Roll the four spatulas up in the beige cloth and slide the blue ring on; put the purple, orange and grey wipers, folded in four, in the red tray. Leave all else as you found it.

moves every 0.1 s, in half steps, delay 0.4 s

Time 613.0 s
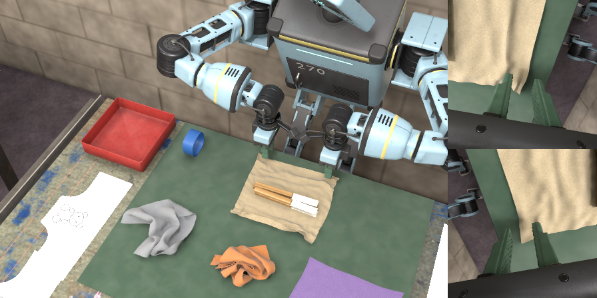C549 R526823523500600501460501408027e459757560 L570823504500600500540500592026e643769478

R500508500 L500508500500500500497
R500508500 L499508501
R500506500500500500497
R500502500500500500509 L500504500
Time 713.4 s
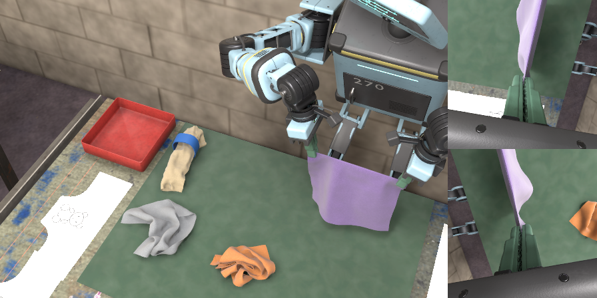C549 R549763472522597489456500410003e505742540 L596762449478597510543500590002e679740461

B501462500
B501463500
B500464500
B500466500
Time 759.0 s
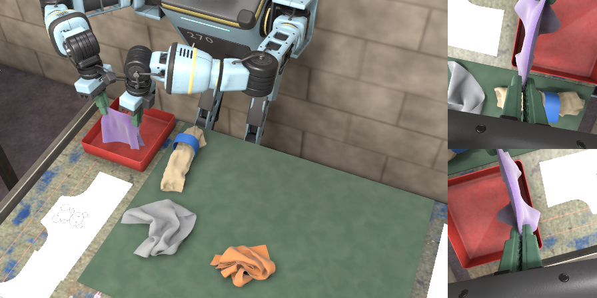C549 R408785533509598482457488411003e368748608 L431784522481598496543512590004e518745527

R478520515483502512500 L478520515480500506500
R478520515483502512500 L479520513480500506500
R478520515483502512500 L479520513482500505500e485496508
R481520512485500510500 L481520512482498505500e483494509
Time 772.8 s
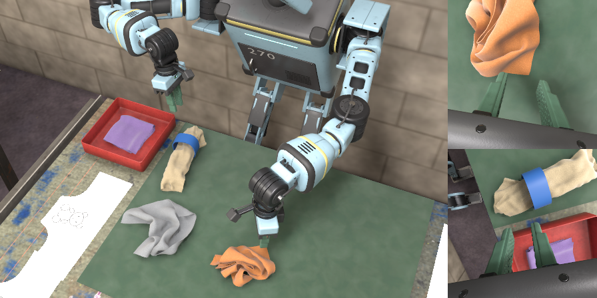C549 R459794545509599486457491410024e404752612 L518812443495600500489500599039e575760499

L498540493500496500500
L500532494501496499500
L500520497
L500512500e504500498
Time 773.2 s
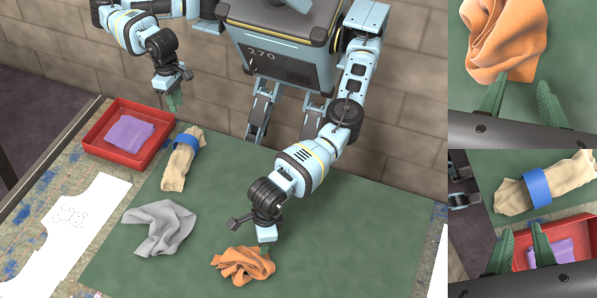C549 R459794545509599486456491410024e404752612 L518819442496600500487500599039e572764500

L501508499
L501508499
L499508501
L499510501
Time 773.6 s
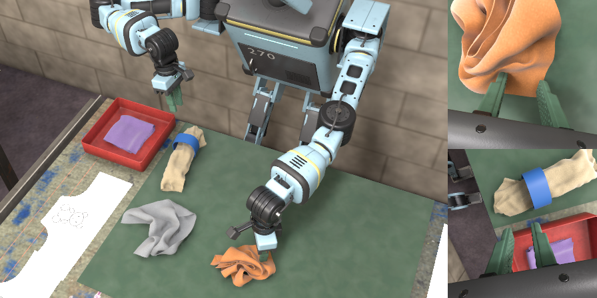C549 R459794545509599486457491410024e404752612 L518826441496600500484500599039e568768501

L501508501500500500500
hold
hold
L500508503503500500495
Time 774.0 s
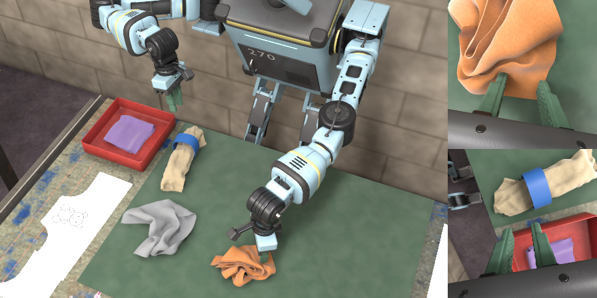C549 R459794546509599486457491410024e404752612 L518828441497600499484500599040e569768501

hold
L500506503
hold
hold
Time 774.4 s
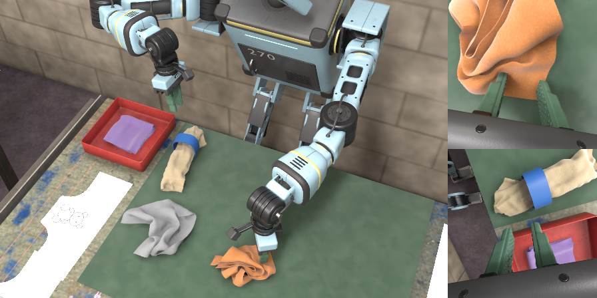C549 R459794546509599486457491410024e404752612 L518828441496600499484501599037e570768500

L500508503501502499496
hold
hold
L499506504503500500497
hold
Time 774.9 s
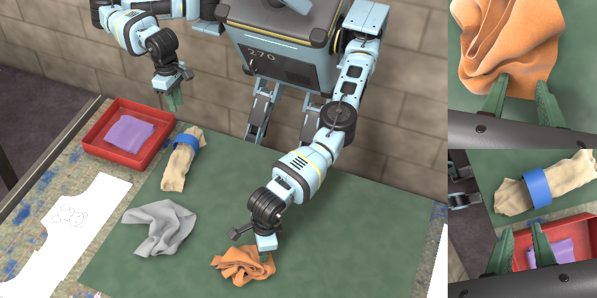C549 R459794546509599486457491410024e404752612 L518828441496600499484501599031e569768501

hold
L500506503501500499496
hold
hold
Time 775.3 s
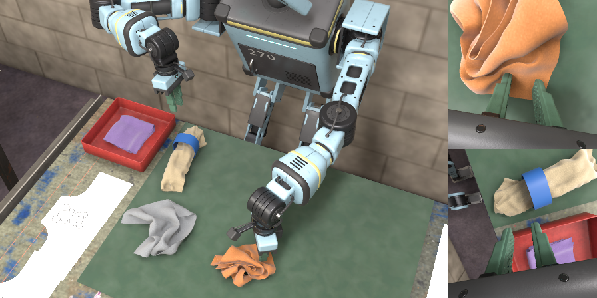C549 R459794545509599486457491410024e404752612 L518828441496600499484501599028e569768501

L500506506503500500496
hold
L500506503
L500506503501502499496
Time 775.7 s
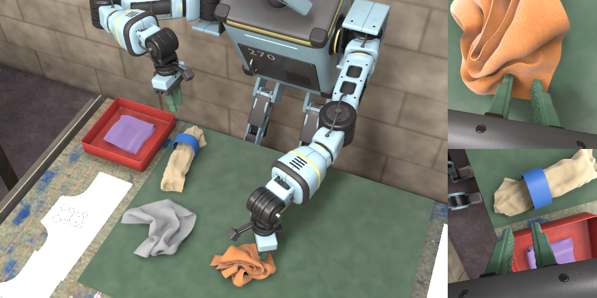C549 R459794546509599486457491410024e404752612 L518828441497600498484501599024e569768501

hold
hold
L500506503503500500497
L500506503503500500497
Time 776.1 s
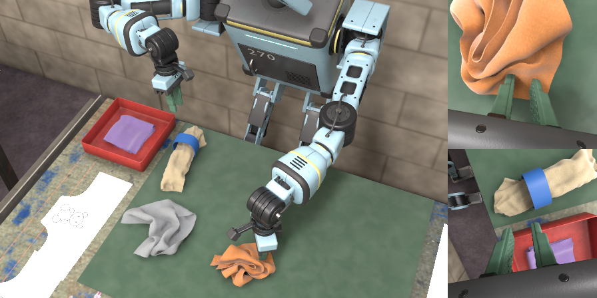C549 R459794545509599486457491410024e404752612 L518828441496600499484501599020e569768501

hold
hold
L500506503500500500496
hold
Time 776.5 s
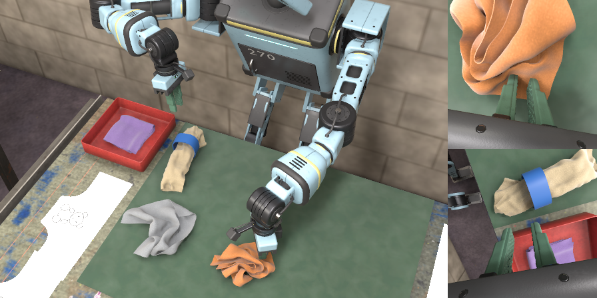C549 R459794545509599486457491410024e404752612 L518828441496600499484501599014e569768501

hold
hold
L500506503503500500497
L500506503503500500505
L500506503501500499503
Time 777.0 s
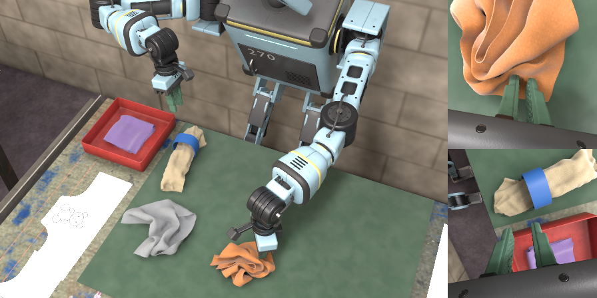C549 R459794545509599486457491410024e404752612 L518828441496600498484501599010e570768500

hold
L500506503501502499497
hold
L500506503501500499507
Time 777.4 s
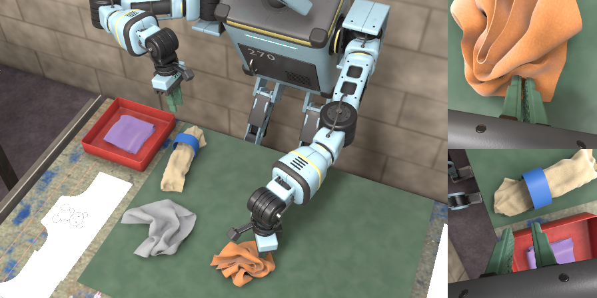C549 R459794545509599486457491410024e404752612 L518828441496600499484501599005e569768501

hold
hold
hold
hold
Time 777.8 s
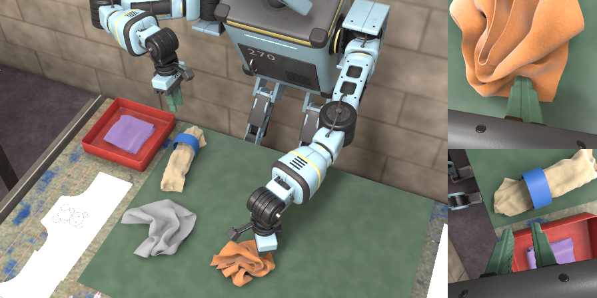C549 R459794545509599486457491410024e404752612 L518828441496600499485501599000e569768501

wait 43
L501506501500500500495
hold
hold
hold
hold
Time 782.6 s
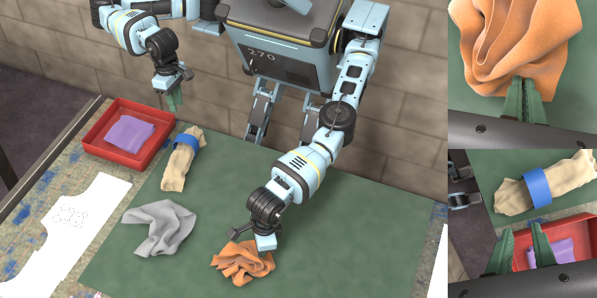C549 R459794546509599486457491410024e404752612 L518828441496600499484501599003e569768501

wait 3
L500506508
L501506517
L501506520
L499506521503500500500
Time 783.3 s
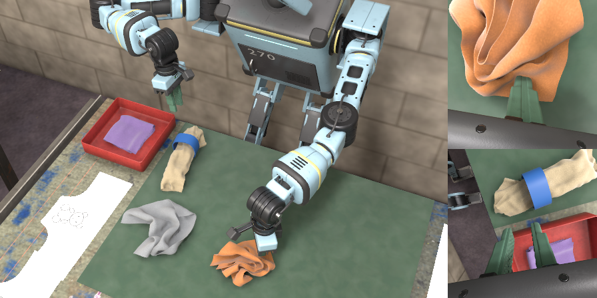C549 R459794546509599486457491410024e404752612 L518828441496600498484501599000e570768500

L499504521
L499504521
L502504521
L501504520
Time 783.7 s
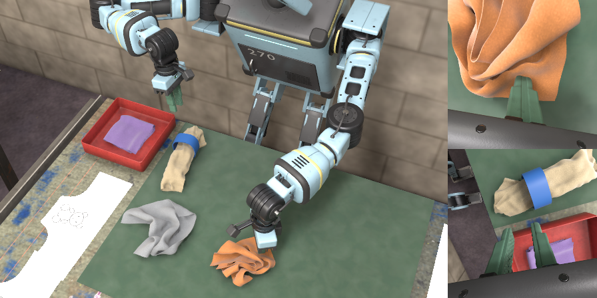C549 R459794545509599486457491410024e404752612 L518828443496600498484501599000e574768499

L502504513
hold
hold
hold
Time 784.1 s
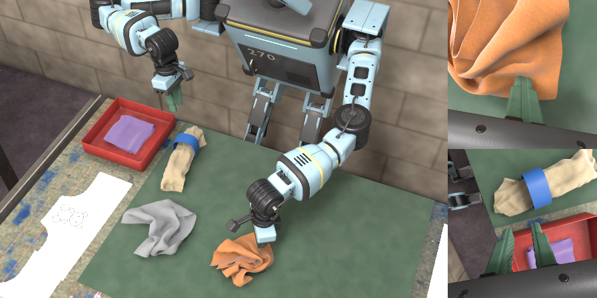C549 R459794545509599486457491410024e404752612 L517828448496600499484501599000e579768498

L500498503501496499500
L500490503501492499500
L499486501500492500500
L499486504500492500514
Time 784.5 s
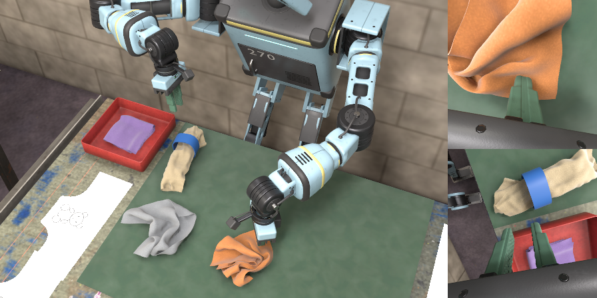C549 R459794545509599486456491410024e404752612 L517828449496600499484500599000e580768498

L500492508500490500510
L502496510499490499515
L500500511499490499500
L499500513499490499512
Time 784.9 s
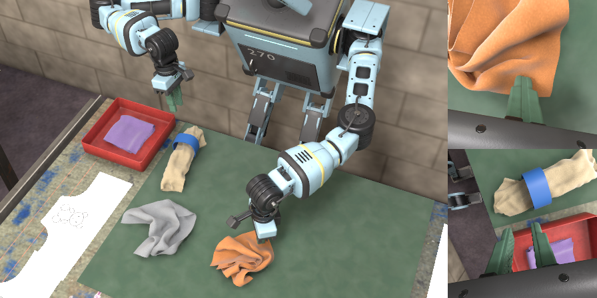C549 R459794545509599486457491410024e404752612 L517826450497600499479500598000e580767497

L500500511500490497500
L500500511501490499510
L502500513500490500500
L503502511499490499500
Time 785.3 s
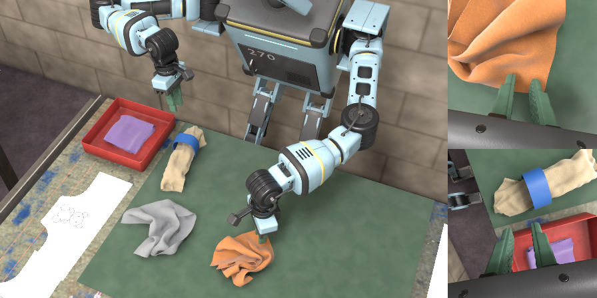C549 R459794545509599486457491410024e404752612 L517825452497600498471501596027e582766497

L500506506
L497510503
L499510501e497498500
L500510500
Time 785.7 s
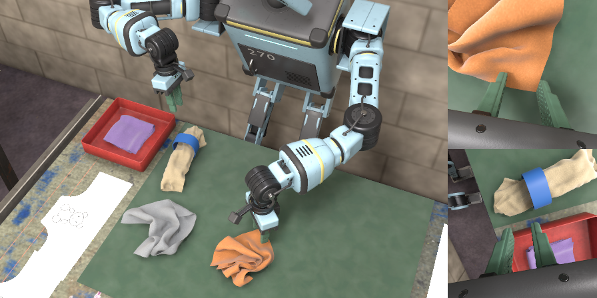C549 R459794545509599486457491410024e404752612 L517825454498600498465501594040e584766497

L500510500
L501512501
L500506500
hold
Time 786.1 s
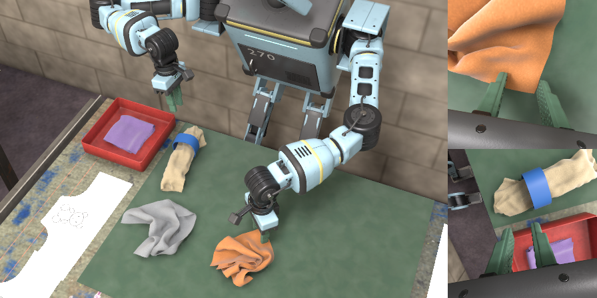C549 R459794545509599486457491410024e404752612 L517827455499600497463502593040e584766497

hold
L501506499500500500496
L501506499500500500492
L503506497
L503506494500500500497
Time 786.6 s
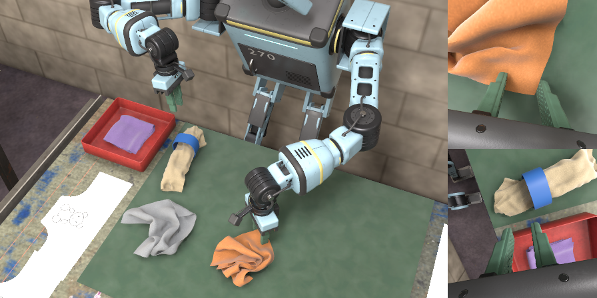C549 R459794546509599486457491410024e404752612 L517828455499600497463502593040e584767497

hold
L503506494499500499497
hold
L504506496500500500497
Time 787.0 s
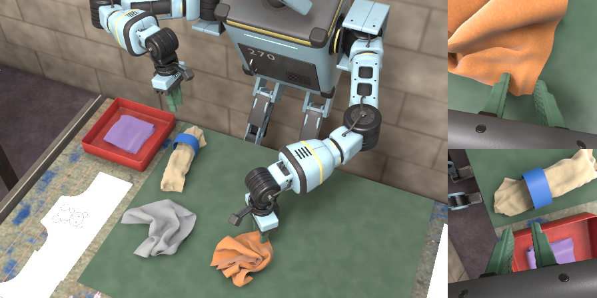C549 R459794546509599486457491410024e404752612 L517828455498600498463501593030e584767497

L503506494
L503506494
hold
L503506497
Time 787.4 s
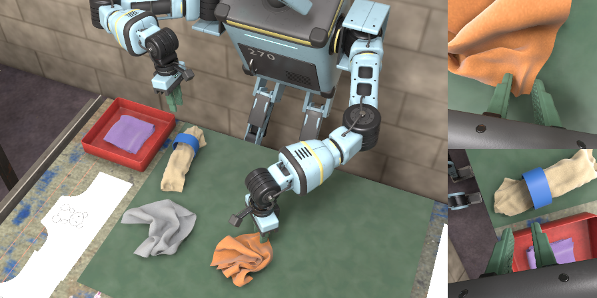C549 R459794546509599486457491410024e404752612 L518828454498600498463502593024e584767497

hold
L503506497499500499503
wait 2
L503506497501500499495
L503506497501500499490
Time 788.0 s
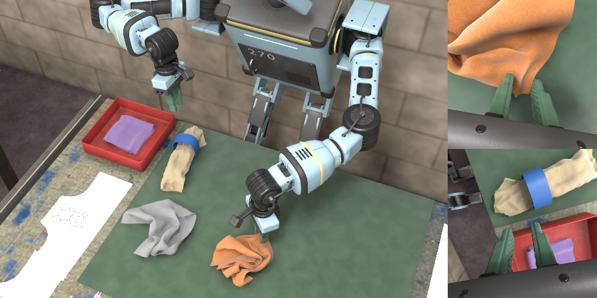C549 R459794546509599486457491410024e404752612 L518828454498600498463501593024e584767497

L504506496
L504506496500500500497
L504506496
L504506496500500500497
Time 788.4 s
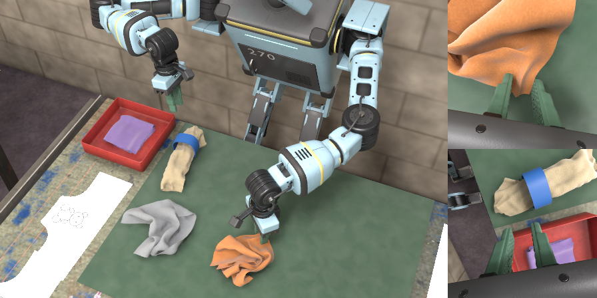C549 R459794546509599486457491410024e404752612 L518828454499600498463501593019e583767497

L503506494
L503506494499498499497
L504506496
L504506496500500500497
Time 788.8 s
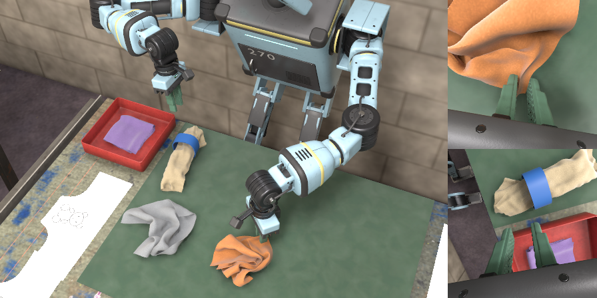C549 R459794546509599486457491410024e404752612 L518828453499600498463501593012e583767497

hold
L503506494500500500504
hold
L504506496500500500495
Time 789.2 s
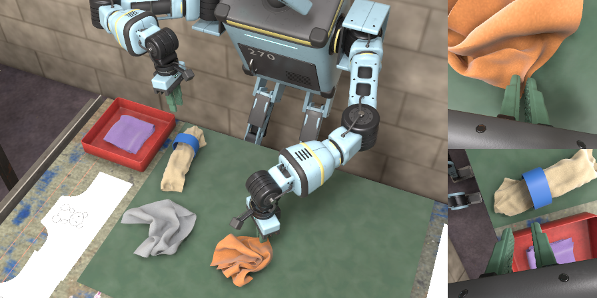C549 R459794546509599486457491410024e404752612 L518828452499600498462502593002e583767497

L505506494
hold
hold
L503506497
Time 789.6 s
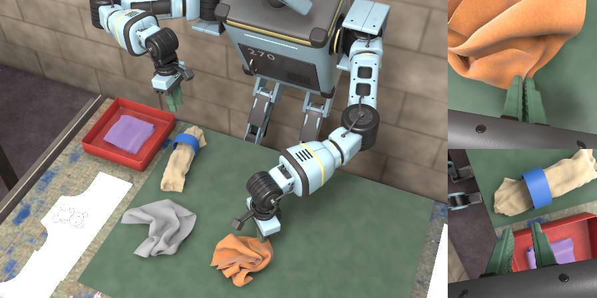C549 R459794546509599486457491410024e404752612 L519828452498600498462501593003e583767497

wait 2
R499500499500500500503 L503494497
R499500499500500500506 L503484497499500499500
R500500500 L500476497
R501500499499500499504 L499470501500502500500
R504496493497500492500 L502456507500508506500
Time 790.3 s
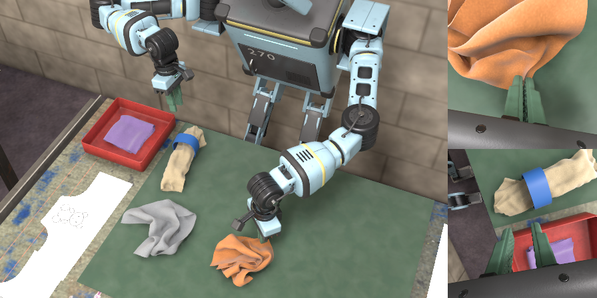C549 R459794546509599486457491410024e404752612 L519828452498600498462501593002e583767497

R507492487498500484504 L505438510499516510500
R509492487497500480500 L506430511500520511500e537464496
R509492487495498479504 L506428514500522511500
R507492484494498480500 L503428514499522513500
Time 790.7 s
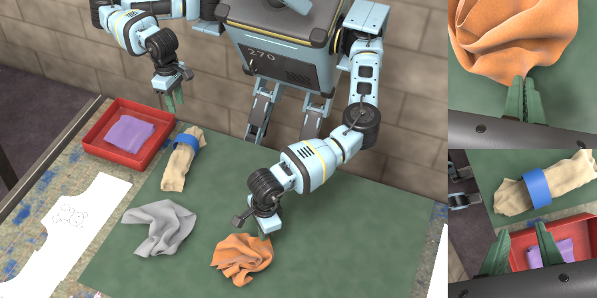C549 R459794545509599486457491410034e404752612 L519823451499600497463502593002e583765497

R507492484495500482504 L505428513499522513500
R509492484497500480500 L506430514500520511500
R509490484495500479504 L505430513500520511500
R508490486494500480500 L505430513499522510500e523474505
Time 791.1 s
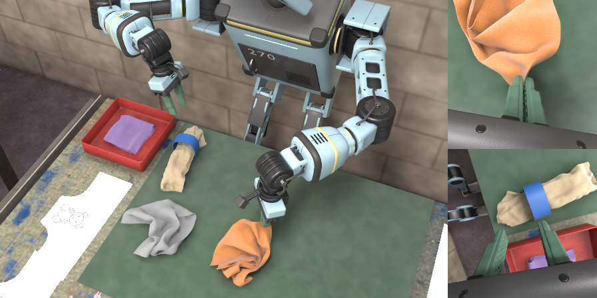C549 R460792542523596483456495410042e403754614 L520808454490599497476500597002e591758496

R508490486494498480500 L503428514499520513500e523470505
R509492481494500480500 L503432520502516513500
R512494476491500480504 L502436521502516513500
R512494473489500479500 L501440523503514514500
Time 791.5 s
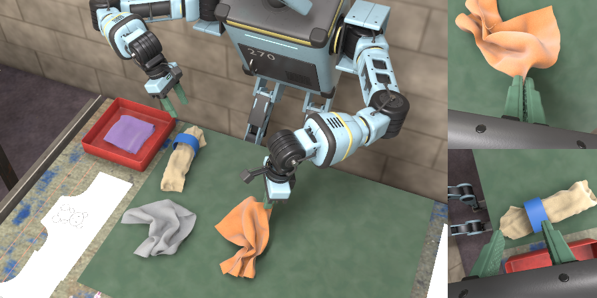C549 R462790539537591480456498410050e403757615 L521792457481598499492500600002e598753496

R512494473489500479500 L501438523503514514500
R512494476491500480500 L501438523502514516500
R512492476491500480504e500510500 L499436524502514516500
R513492474489500479500 L502438524503512514500
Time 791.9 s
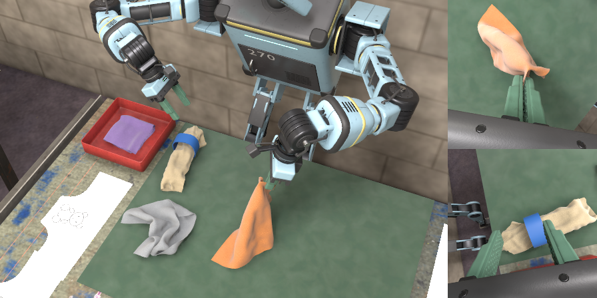C549 R465788535550583475456500410054e402760616 L522777461471596502506500600002e602748497

R512494473489500479500 L502438524503512514500
R510494474489500479500 L502438524503514514500e510482507
R510492474491502480500 L501438523503514514500e503478506
R511494477491502483500 L501448523502512513500e504488504
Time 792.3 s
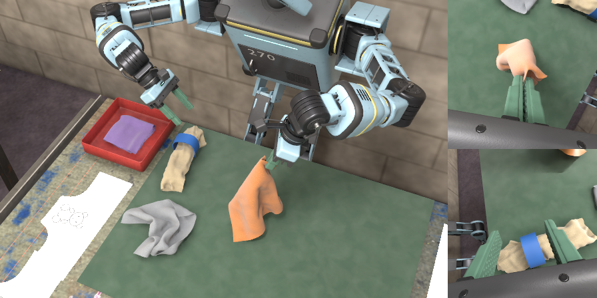C549 R467787529563572470457500410058e403764615 L522763466461592507517499599002e605745498

R511498480492500485503 L499462521503510511500e501492501
R509498478492500485500 L499464518505510510500
R511498480494500486500 L499466518505510510500
R511498480494500486500 L498464520503508511500
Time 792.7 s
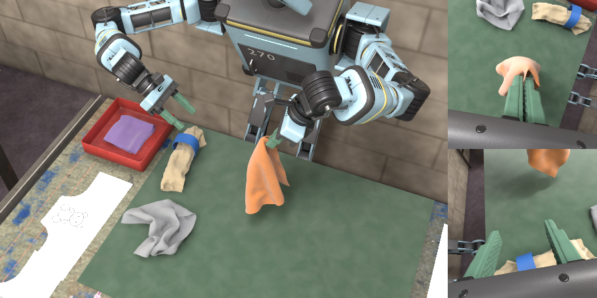C549 R470785523573559465456500410058e403768614 L523749472452587513526500596002e606741499

R511498480493500488500 L499464521503508511500
R509498481493500488500 L501464520505510510500
R509498481494500486500 L501464520505510510500
R508498480492502485500 L498464520505508510500
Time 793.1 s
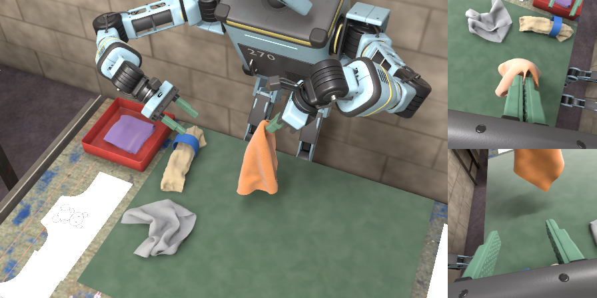C549 R472785518579548462456500410061e404772612 L523741476447583519534500594002e606739499

R509498481494502486500 L499466518505508510500
R505498489496500493500 L500480511502506507500
hold
L500500500
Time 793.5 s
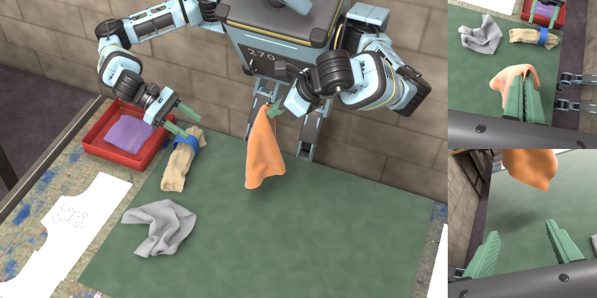C549 R474784514583538460457500410061e406777609 L523733481442578525540500592002e606738499

hold
hold
hold
L497500500
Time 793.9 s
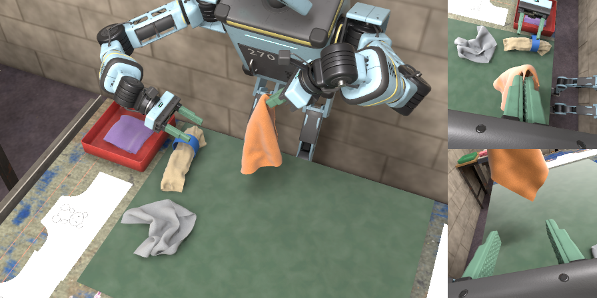C549 R476784511585531458456500410061e407780608 L523728483440574529544500590002e606737500

hold
hold
hold
hold
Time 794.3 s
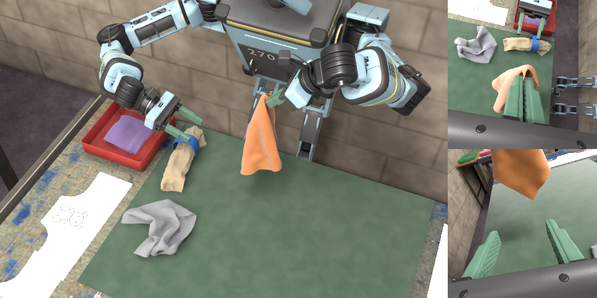C549 R476784511585531458456500410061e407780608 L523728483440574529544500590002e606737500

hold
hold
hold
hold
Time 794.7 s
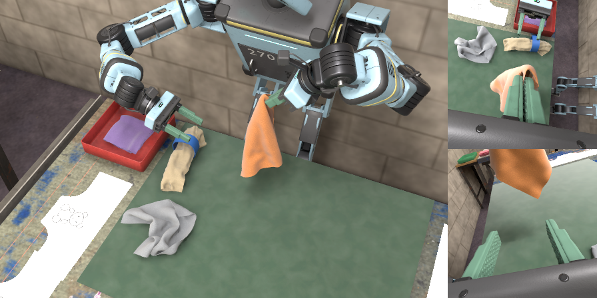C549 R476784511585531458456500410061e407780608 L523728483440574529544500590002e605737500

hold
hold
hold
hold
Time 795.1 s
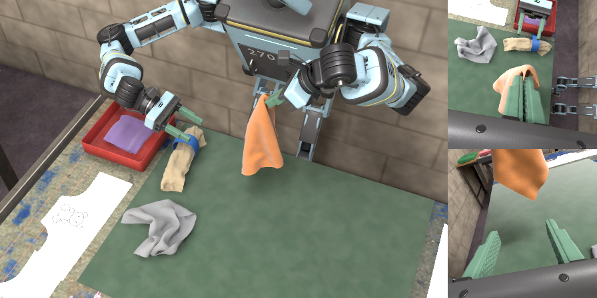C549 R476784511585531458456500410061e407780608 L523728483440574529544500590002e605737500

hold
hold
hold
hold
